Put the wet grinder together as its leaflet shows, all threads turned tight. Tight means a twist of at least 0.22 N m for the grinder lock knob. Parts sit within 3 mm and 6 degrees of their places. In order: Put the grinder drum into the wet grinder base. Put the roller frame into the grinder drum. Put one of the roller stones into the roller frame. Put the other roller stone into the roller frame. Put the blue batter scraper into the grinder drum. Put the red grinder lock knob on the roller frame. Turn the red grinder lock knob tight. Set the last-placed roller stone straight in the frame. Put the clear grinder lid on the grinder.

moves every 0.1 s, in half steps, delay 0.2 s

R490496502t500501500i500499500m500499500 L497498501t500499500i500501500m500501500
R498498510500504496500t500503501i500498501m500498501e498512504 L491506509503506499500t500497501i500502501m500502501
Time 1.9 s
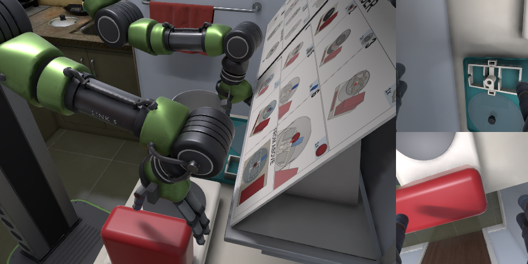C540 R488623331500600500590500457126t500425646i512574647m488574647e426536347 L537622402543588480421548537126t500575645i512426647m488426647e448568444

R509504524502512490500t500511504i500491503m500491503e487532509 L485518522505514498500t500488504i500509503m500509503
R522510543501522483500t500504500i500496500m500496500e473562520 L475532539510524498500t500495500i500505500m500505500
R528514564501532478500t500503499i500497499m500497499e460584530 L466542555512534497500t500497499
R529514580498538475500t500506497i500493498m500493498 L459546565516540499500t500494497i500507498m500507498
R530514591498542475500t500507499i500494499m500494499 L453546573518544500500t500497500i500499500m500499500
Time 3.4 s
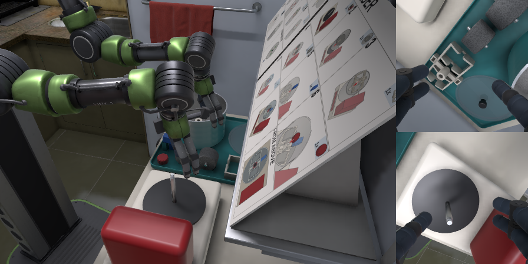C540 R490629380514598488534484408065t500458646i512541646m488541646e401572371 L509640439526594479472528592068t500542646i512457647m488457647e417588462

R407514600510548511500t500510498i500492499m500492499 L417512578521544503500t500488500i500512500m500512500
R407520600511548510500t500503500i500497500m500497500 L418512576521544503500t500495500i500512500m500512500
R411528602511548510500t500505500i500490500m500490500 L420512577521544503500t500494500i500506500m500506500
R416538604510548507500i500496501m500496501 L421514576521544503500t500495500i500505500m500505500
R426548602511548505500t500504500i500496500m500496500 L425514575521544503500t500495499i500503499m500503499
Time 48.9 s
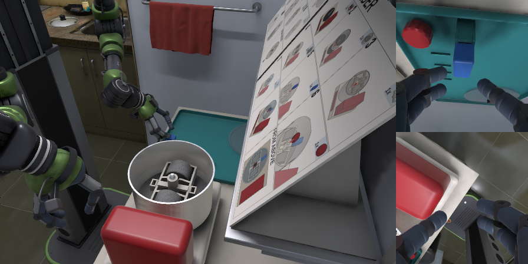C540 R443620332500600500409500459035t500473645i512525646m488525646e386603390 L474669452559579484526500596036t500527645i512474647m488474647e416599523

L497518501t500497499i500503499m500503499
Lt500487496i500511497m500511497
Lt500495499i500504499m500504499
Lt500484495i500513496m500513496
L499496502t500475488i500521492m500521492
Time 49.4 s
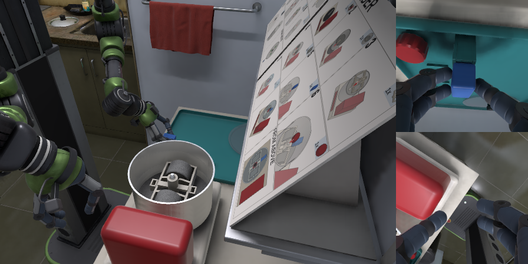C540 R443620332500600500409500459035t500473645i512525646m488525646e386603390 L474674452560579485526500597020t500519644i512482646m488482646e417600522

L502472501t500471484i500524489m500524489
L505444498t500472485
L518416489498500499500t500473486
L533402476495500496500i500524489m500525489
L545392459493502492500
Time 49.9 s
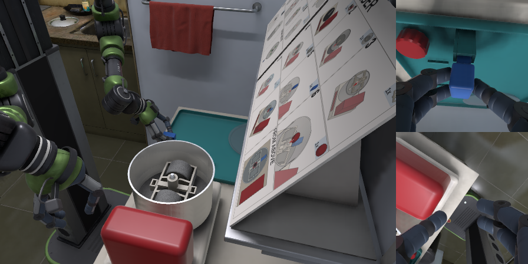C540 R443620332500600500409500459035t500473645i512525646m488525646e386603390 L475669452559579484526500597017t500517644i512482646m488482646e416599523

L550386446492504489500
L547384436490506489500
L543386427491506487500
L535390419491508487500
L530392412491508487500
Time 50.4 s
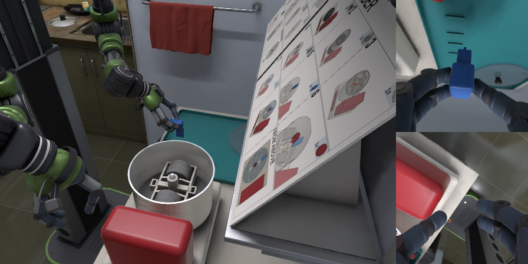C540 R443620332500600500409500459035t500473645i512525646m488525646e386603390 L484647442563575479528503596017t500517644i512482646m488482646e416601517

L524398405491508487500
L519404398490508489500
L517414389492506489500
L516424381493506490500
L513440373
